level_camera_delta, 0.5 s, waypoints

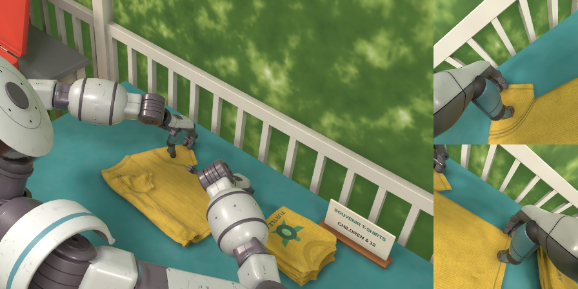R 135 1392 1291, 0 100 0, 68 0 73, 51, tips 22 22 153, 30 94 155, 6 94 154. L -39 1392 1554, -1 100 0, -68 -1 -73, 52, tips 22 -22 153, 30 -94 154, 6 -94 154. Base. Camera 1414, 4 66 75, 100 -6 0

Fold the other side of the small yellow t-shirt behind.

R498503497500500500474t501520496i500487498m500493498 L497502497500500500473t501479496i499513498m500508498 B500500500
